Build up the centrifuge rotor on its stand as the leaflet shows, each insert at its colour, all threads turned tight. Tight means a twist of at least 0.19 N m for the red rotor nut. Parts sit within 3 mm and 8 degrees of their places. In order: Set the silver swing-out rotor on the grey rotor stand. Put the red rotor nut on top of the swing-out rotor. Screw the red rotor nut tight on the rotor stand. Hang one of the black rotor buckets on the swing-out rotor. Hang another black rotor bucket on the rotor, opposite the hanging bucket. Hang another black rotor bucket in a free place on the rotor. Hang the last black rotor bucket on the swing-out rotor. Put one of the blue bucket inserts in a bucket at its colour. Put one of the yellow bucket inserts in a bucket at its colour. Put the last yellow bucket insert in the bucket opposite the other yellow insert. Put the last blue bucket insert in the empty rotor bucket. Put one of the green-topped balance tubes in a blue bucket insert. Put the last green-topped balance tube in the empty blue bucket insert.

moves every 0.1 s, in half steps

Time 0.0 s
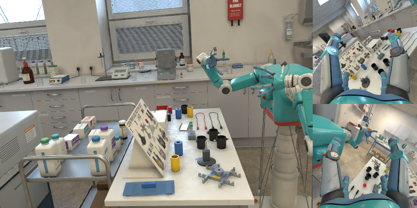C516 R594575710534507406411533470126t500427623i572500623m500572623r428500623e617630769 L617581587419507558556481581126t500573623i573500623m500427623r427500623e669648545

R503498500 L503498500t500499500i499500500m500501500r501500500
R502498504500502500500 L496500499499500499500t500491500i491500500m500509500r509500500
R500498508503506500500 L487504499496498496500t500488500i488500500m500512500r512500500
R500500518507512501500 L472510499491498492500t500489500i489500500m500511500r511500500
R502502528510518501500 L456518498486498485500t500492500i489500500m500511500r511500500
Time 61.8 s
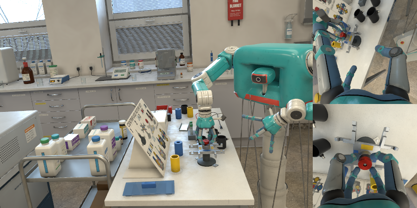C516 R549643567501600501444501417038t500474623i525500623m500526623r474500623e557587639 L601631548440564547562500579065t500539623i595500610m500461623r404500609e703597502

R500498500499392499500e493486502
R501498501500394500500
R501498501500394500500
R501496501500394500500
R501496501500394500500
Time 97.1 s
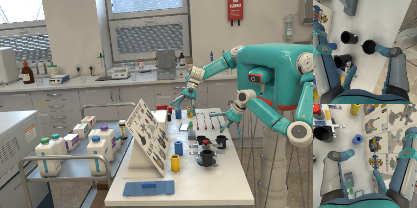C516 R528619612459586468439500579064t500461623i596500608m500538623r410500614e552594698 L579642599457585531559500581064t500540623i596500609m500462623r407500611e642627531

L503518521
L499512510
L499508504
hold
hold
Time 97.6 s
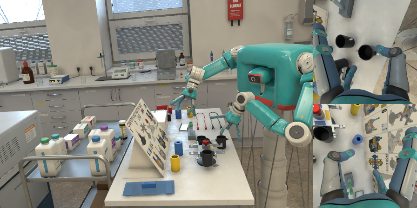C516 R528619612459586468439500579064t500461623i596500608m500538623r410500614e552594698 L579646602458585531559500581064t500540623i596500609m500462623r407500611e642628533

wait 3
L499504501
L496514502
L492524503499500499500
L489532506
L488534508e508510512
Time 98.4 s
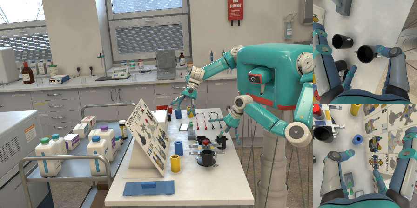C516 R528619612459586468439500579064t500461623i596500608m500538623r410500614e552594698 L577651603459586530559500581064t500540623i596500609m500462623r407500611e642629533

L491532508t500495500m500504501
L493522505
L496512504t500494500m500505500
L499506501t500494500m500506500
Lt500494500m500506500
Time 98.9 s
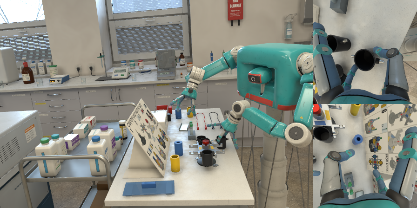C516 R528619612459586468439500579064t500461623i596500608m500538623r410500614e552594698 L575657604459586530559500581052t500533623i596500609m500467623r407500611e643630535

Lt500494500m500506500
Lt500494500m500506500
Lt500495498m500507498
Lt500488495i496500503m500518493r499500499
Lt500482492i495500504m500527488r502500502
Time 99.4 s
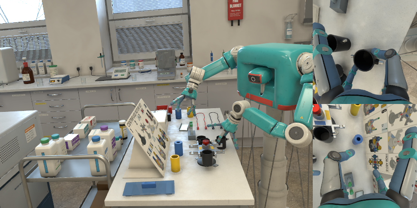C516 R528619612459586468439500579064t500461623i596500608m500538623r410500614e552594698 L575657604459586530559500581045t500529623i595500609m500470624r407500611e643630535

L501494501t500481492i495500504m500527487r505500504
L501490501500498500500t500481492i495500504m500528487r505500504
L501484501i495500504r505500503
L501478499500496500500i494500504r504500503
L500470494500490500500i494500504r503500502
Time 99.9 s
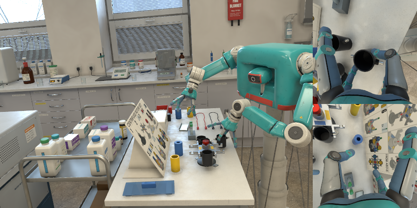C516 R528619612459586468439500579064t500461623i596500608m500538623r410500614e552594698 L575655603458586529557500582043t500528623i587500615m500471623r414500617e642630535

L501460490499482501500i494500504r504500502
L501452484499474501500i494500503r502500501
L502448480500468500500i494500503r502500501e477486496
L500444479500464500500r504500502e462472482
L499444477500462500500i495500502e452464482
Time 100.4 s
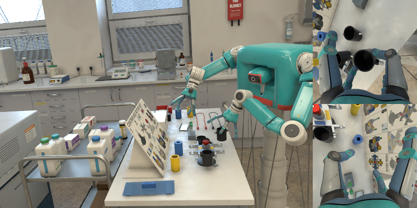C516 R528619612459586468439500579064t500461623i596500608m500538623r410500614e552594698 L574642599452586518535500594043t500528623i579500620m500471623r418500619e637627535

L500442476500462500500e448460483
L500444476500462500500r503500501e448456486
L500446476500462500500e451454489
L498450472497462500500r503500501e454452489
L499460465497462500500e462452482
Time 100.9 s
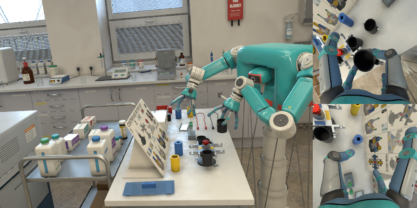C516 R528619612459586468439500579064t500461623i596500608m500538623r410500614e552594698 L574628591448586499499500600043t500528623i575500622m500471623r423500621e623615531

L499472456500460500500e473454473
L499484451500462500500e484458467
L500492446500462500500e492460464
L498500445500462500500e497460465
L498506448500462500500e500462467
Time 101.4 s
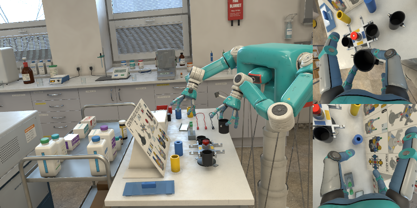C516 R528619612459586468439500579064t500461623i596500608m500538623r410500614e552594698 L573625577452586481463500593043t500528623i575500622m500471623r424500621e619603522

L499516453500462500500e500468473
L498528460500464500500e497470479
L494538471500468500500e495476488
L489544479500474500500e490480499
L482550487499482499500e486478501
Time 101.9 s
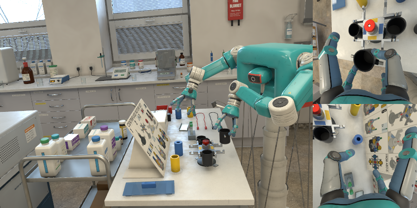C516 R528619612459586468439500579064t500461623i596500608m500538623r410500614e552594698 L571634567461586467435500576043t500528623i575500622m500471623r424500621e618595517

L477548493499488501500e483478504
L479542497e483480507
L484534499e486484506
L493520502e489484503
L499510501e493488502
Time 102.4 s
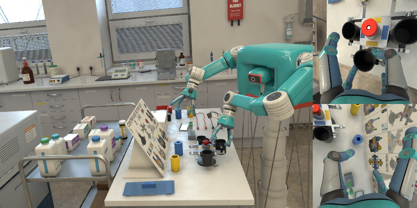C516 R528619612459586468439500579064t500461623i596500608m500538623r410500614e552594698 L566645566462585464431500573043t500528623i575500622m500471623r424500621e614590518

L501502501e497494500
hold
hold
hold
hold
L503498503500498500500
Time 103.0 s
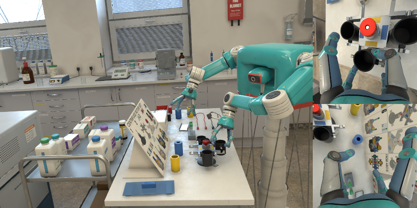C516 R528619612459586468439500579064t500461623i596500608m500538623r410500614e552594698 L566646566462585464431500573043t500528623i575500622m500471623r424500621e613589518

L503502505503496500500
L503504508
L503506505
L503506503
L501508501
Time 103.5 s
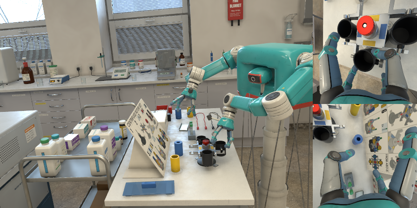C516 R528619612459586468439500579064t500461623i596500608m500538623r410500614e552594698 L566648567463586465430499572043t500528623i575500622m500471623r424500621e613590519

L501508501
L503506500
L503506500
L501508501
L501506501
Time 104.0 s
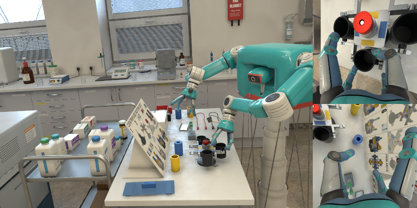C516 R528619612459586468439500579064t500461623i596500608m500538623r410500614e552594698 L566651567463586465430499571043t500528623i575500622m500471623r424500621e614592520

hold
L503500500
hold
L501496501
hold
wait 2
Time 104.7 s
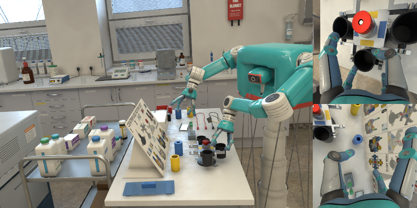C516 R528619612459586468439500579064t500461623i596500608m500538623r410500614e552594698 L566651567463586465430499572043t500528623i575500622m500471623r424500621e614592520

hold
hold
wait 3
R513506501 Lt500488496m500518494
R526516501 Lt500498499m500503499
R543530500 Lt500501500m500499500
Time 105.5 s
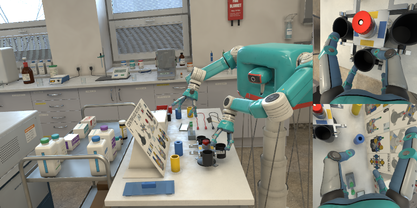C516 R530621612459586468439500579064t500461623i596500608m500538623r410500614e553596699 L566651567463586465430499572045t500528623i575500622m500470623r424500621e614592520

R558546501 L501496499t500502500m500498500
R574558501 L501492499t500503500m500497500
R581562502500502500500e528546498 L501488501t500503500
R572560500e525540496 L500480500i504500498r496500498
R554556497 L500472497499502501500t500503500i512500494m500497500r488500494
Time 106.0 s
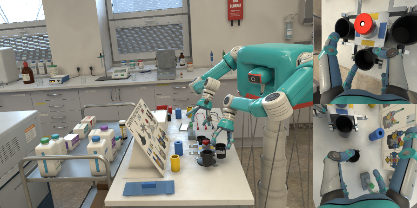C516 R549637612459586469439500580064t500461623i596500608m500538623r410500614e559607699 L566649567463586465430499572052t500533623i576500621m500467624r423500621e613591520

R532546497 L497456489499508501500t500503500i513500493r486500492
R515534495 L492442482499512504500i514500491r487500492
R504520496 L485434468498518506500i510500493r491500493
R500510500 L479436454498524506500i508500494r494500495
R500504500 L469448438496528507500r496500496
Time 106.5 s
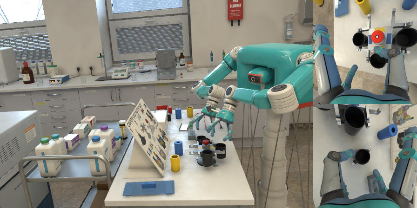C516 R553646611459586469439500580064t500461623i596500608m500538623r410500614e563612698 L562634560455584469441498581058t500535623i594500610m500464624r406500611e616580511

L465464426496528507500
L461478417496528507500
L458484412496528507500
L457480410496528507500
L458468415496528507500
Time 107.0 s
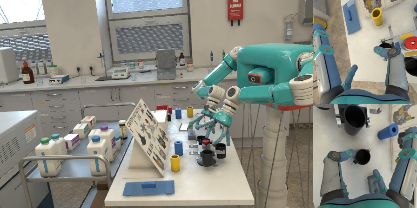C516 R553646611459586469439500580064t500461623i596500608m500538623r410500614e563612698 L550627537442579480465499594058t500536623i596500609m500464624r404500608e631570497

L465460426496526507500
L472460438498522506500
L480468456499514504500
L487478475499508504500
L494490489
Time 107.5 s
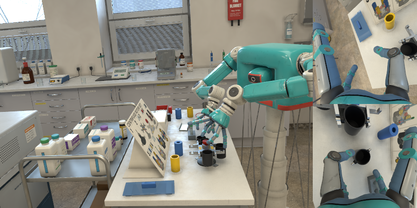C516 R553646611459586469439500580064t500461623i596500608m500538623r410500614e563612698 L542619522435575489482500598058t500536623i596500609m500464624r404500608e638563493

L500496497500502500500
hold
hold
hold
R499508499501500501500
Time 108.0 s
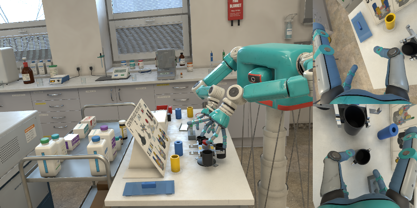C516 R553646611459586469439500580064t500461623i596500608m500538623r410500614e563612698 L542619522435575489483500599058t500536623i596500609m500464624r404500608e639563493

R496522496
R493534493
R488540492t500504500m500496500r494500495e507506498
R490536494t500505500m500495500e504504498
R493522496t500505500
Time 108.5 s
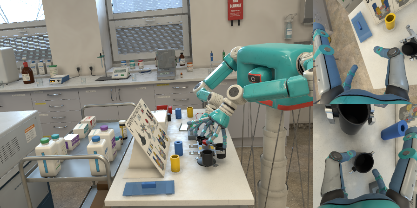C516 R550656609459586469440499580057t500465623i596500608m500535623r406500610e565614697 L542619522435576489483500599058t500536623i596500609m500464624r404500608e638563493

R499510499t500505500m500495500
Rt500505500m500495500
Rt500505500
R501498501t500505500m500496500
Rt500501500m500495500
Rt500504499m500494499
Rt500511496i497500502m500484494r502500502
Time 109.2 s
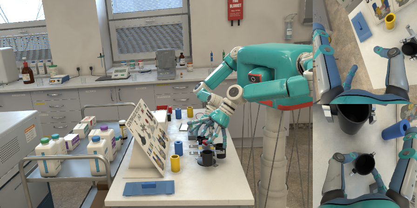C516 R549657609459586469439499580045t500471623i596500609m500530623r404500609e565615697 L542619522435576489483500599058t500536623i596500609m500464624r404500608e638563493

R501496501t500518492i495500504m500476489r505500504
R500492500t500519492i495500504m500474488r507500506
R501484499500498500500t500519492i495500504
R501476496500496500500i495500504r505500504
R495464490500492500500i494500504r505500504
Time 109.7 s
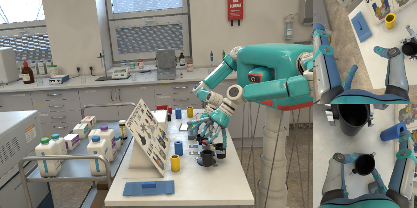C516 R549654608460586468438499578043t500472623i588500614m500529623r412500615e564614697 L542619522435576489483500599058t500536623i596500609m500464624r404500608e638563493

R489450485500484500500i494500504
R486434477500474500500i494500503e467456492
R481426470500468500500i494500503e464448489
R480420466500466500500e465444485
R478422464500464500500i497500502
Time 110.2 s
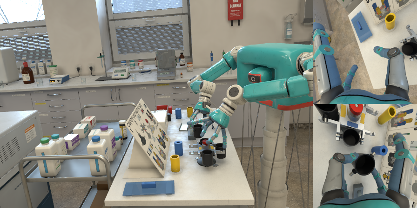C516 R544635601470586459419499558043t500472623i580500619m500529623r414500617e556602694 L542619522435576489483500599058t500536623i596500609m500464624r404500608e639563493

R475430459500464500500
R470440452500464500500i497500502
R467458444500464500500
R462474437500464500500i496500502m500474488r501500501
R458488430500462500500
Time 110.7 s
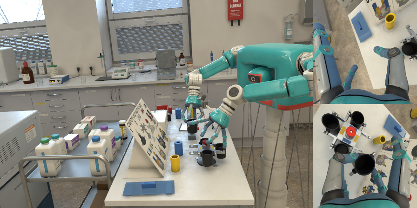C516 R535624585486586451404500527043t500472623i577500621m500529623r415500617e551590684 L542619522435576489483500599058t500536623i596500609m500464624r404500608e638563493

R455496428500462500500
R461508436499462501500
R469522448499464501500
R482540466500468500500
R499552480501474501500
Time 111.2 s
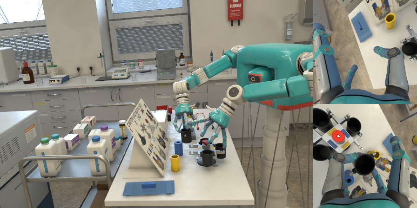C516 R527630571502586449400501496043t500472623i575500622m500529623r416500618e556585664 L542619522435576489483500599058t500536623i596500609m500464624r404500608e638563493

R514558491500482503500
R524556497499488501500
R523548502
R517536502
R511522502
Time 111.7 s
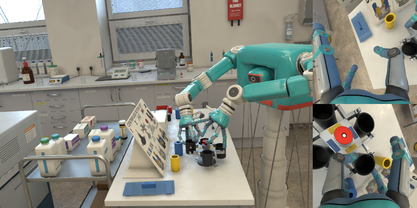C516 R532645569507586449401500487043t500472623i575500622m500529623r416500618e560592661 L542619522435576489483500599058t500536623i596500609m500464624r404500608e638563493

R506510500
R503502500
hold
hold
hold
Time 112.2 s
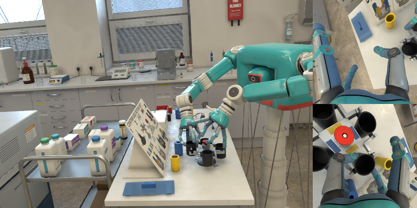C516 R532646569507586449401500487043t500472623i575500622m500529623r416500618e560593661 L542619522435576489483500599058t500536623i596500609m500464624r404500608e638563493

hold
hold
hold
R501494501
hold
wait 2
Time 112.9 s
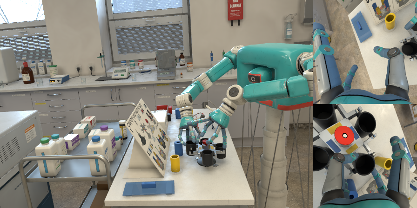C516 R532646569507586449401500487043t500472623i575500622m500529623r416500618e560593661 L542619522435576489483500599058t500536623i596500609m500464624r404500608e638563493

R504498501
R507502498
R507506498
R504506498
R503506500
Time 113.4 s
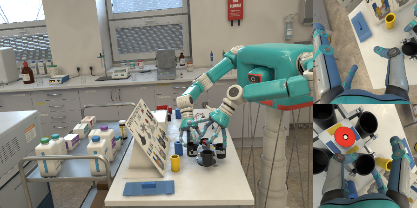C516 R533648569507586449401500487043t500472623i575500622m500529623r416500618e561594660 L542619522435576489483500599058t500536623i596500609m500464624r404500608e638563493

R501506501
R501506501
R501504501
R501506501
R503506500
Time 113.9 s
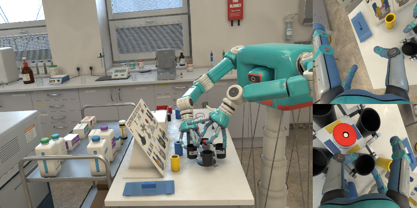C516 R532650569507586449401500487043t500472623i575500622m500529623r416500618e562595660 L542619522435576489483500599058t500536623i596500609m500464624r404500608e638563493

R503504500
hold
hold
R501496501
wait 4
Rt500510497m500485495
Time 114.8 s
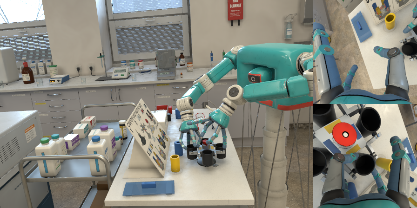C516 R532651569507586449401500487043t500472622i575500622m500529623r416500618e562595660 L542619522435576489483500599058t500536623i596500609m500464624r404500608e638563493

Rt500501500m500498500
R503494500t500499500m500501500
Rt500497500m500502500
R503494500t500496500m500502500
R501490501t500497500m500501499
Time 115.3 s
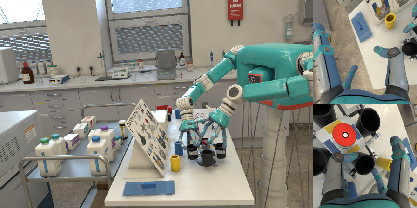C516 R532650569507586449401500487049t500470622i575500622m500532623r416500618e562595660 L542619522435576489483500599058t500536623i596500609m500464624r404500608e638563493

R503484503t500497500
R503478505500498503500t500496500i506500497m500502500r496500498
R501476517503492505500i513500493m500503500r495500496
R500476530503486508500i514500492r491500493
R504476544505480512500i513500491r492500494
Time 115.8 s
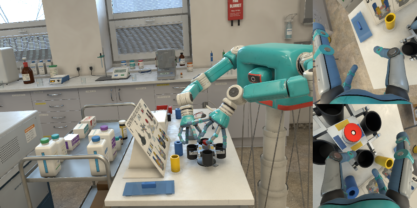C516 R533645572506587450402496481056t500466623i586500616m500535623r412500615e559594664 L542619522435576489483500599058t500536623i596500609m500464624r404500608e638563493

R506480556508476518500i509500493r492500494 L502496504
R506484562510474519500t500499501i507500495 L499496513
R505484563510472519500 L494496527
R507482565511470518500r499500499 L489498552
R505482566512470516500 L484498575
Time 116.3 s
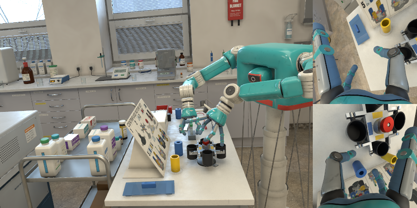C516 R534640591501592461414481453057t500464623i596500609m500535623r405500610e553592680 L540619530435576489483499599058t500536623i596500609m500464624r404500608e635564495

R505482566511468515500r499500499 L480496592
R505484566512468513500e485476550 L476496602
R507484568514468515500r498500498 L476496608
R505484566515470513500 L476496608
R507488565515470510500 L475496606e430506566
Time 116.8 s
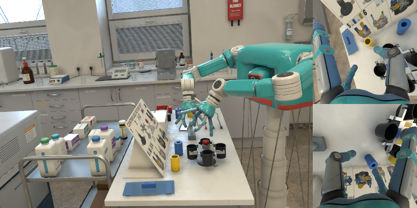C516 R535637610499596472435478427057t500464623i596500609m500535623r405500610e549587694 L533619559435576489483499599058t500536623i596500609m500464624r404500608e617569508

R505488566513468509500 L476498608499500501500
R505492566513468509500 L476496608
R505494566516468509500 L476498605
R507494568516468509500 L479508596
R507494568516468506500 L483522582
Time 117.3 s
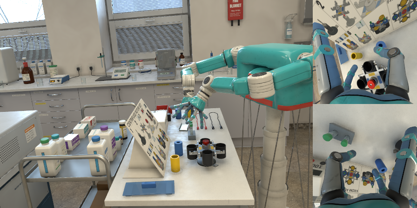C516 R537636628497599485462485409057t500464623i596500609m500535623r405500610e548582707 L527621587435576489483500598058t500536623i596500609m500464624r404500608e601571530

R507496568516468503500 L488544559
R507494568516468503500 L493564534
R505494566517468502500 L495576514
R507494568518468500500 L495572503
R507494568517468499500 L496558499
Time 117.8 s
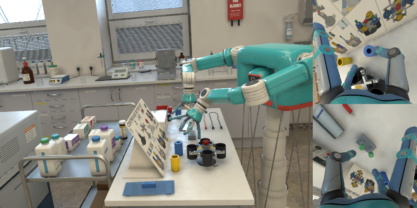C516 R538635648497600500493500400057t500464623i596500609m500535623r405500610e550577718 L524639593436576489482500598058t500536623i596500609m500464624r404500608e598581540

R505496569515468498500e508472536 L494540498
R505496569517468496500e509474538 L493522499
R505494569517470496500 L496510499500502500500
R505496569517470493500
R505494569517468493500
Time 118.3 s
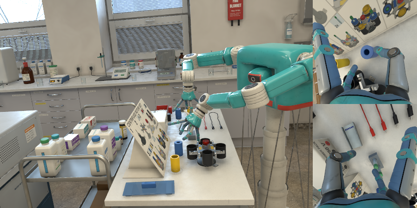C516 R539634667500599515523515404057t500464623i596500609m500535623r405500610e553570728 L523644593435576489483500599058t500536623i596500609m500464624r404500608e599585542

R507494570516468491500
R507496570516470488500
R506496572516470488500
R506496572516470488500 L500498500
R506498572516470485500
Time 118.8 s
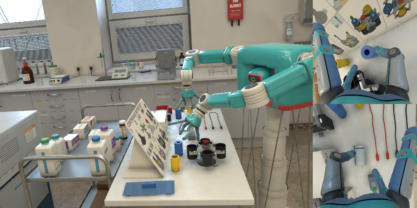C516 R541634687504595530552524418057t500464623i596500609m500535623r405500610e557566738 L523644593435576489483500599058t500536623i596500609m500464624r404500608e599585542

R506500572515470484500
R506504572513472482500
R506506572513472479500
R504508571513472479500
R506510572513474479500
